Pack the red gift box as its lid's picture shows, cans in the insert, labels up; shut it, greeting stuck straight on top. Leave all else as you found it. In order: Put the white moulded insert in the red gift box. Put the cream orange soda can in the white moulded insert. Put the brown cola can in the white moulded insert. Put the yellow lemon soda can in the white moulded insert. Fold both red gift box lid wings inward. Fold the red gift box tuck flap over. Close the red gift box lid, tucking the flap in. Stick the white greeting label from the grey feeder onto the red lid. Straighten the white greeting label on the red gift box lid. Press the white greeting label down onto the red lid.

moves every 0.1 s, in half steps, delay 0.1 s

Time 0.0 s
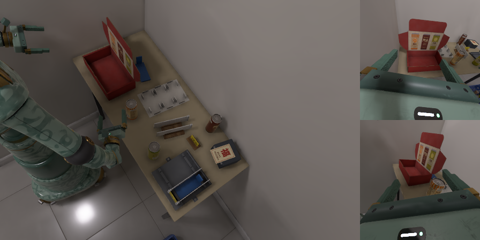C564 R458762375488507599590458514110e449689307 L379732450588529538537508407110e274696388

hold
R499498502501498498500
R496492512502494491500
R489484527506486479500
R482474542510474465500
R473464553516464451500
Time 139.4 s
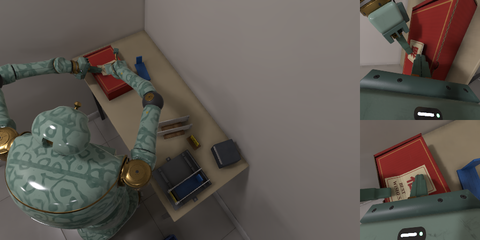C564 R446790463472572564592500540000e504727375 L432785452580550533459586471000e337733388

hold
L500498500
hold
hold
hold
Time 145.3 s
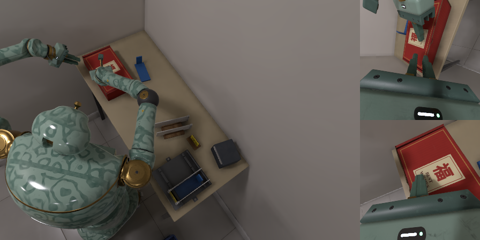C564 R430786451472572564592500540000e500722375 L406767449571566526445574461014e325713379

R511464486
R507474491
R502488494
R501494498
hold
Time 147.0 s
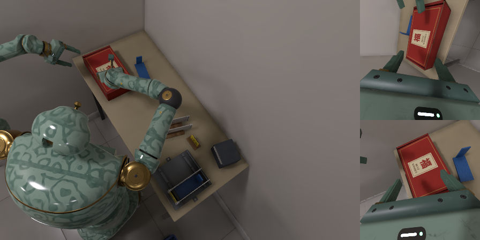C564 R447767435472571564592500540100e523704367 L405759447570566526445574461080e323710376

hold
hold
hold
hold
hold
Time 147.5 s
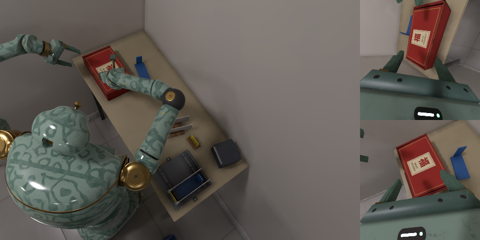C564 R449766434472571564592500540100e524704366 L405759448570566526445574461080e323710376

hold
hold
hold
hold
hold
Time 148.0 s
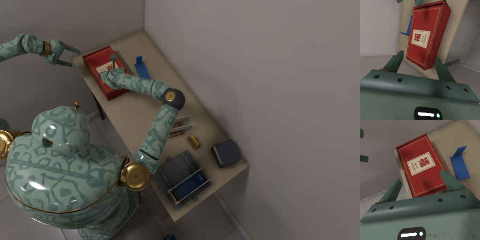C564 R449766434472571564592500540100e524704366 L405759448570566526445574461080e323710376

done
